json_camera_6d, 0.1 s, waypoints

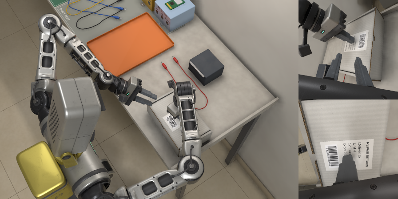R 125 66 1498, 1 48 88, 76 -58 31, 0. L 9 2 1463, 87 36 33, -49 65 58, 30. Base. Camera 1450, 0 -48 -88
{"right": {"position": [0.125, 0.066, 1.498], "rotation": [-0.656, -0.660, 0.366, 0.755, -0.578, 0.310], "gripper": 0.000}, "left": {"position": [0.009, 0.002, 1.463], "rotation": [0.001, 0.668, -0.745, -0.488, 0.650, 0.582], "gripper": 0.030}, "base": [0.000, 0.000, 0.000]}

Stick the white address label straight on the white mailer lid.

{"right": {"position": [0.123, 0.073, 1.508], "rotation": [-0.662, -0.659, 0.357, 0.750, -0.585, 0.310], "gripper": 0.000}, "left": {"position": [0.010, 0.002, 1.463], "rotation": [0.000, 0.672, -0.741, -0.483, 0.649, 0.588], "gripper": 0.030}, "base": [0.000, 0.000, 0.000]}
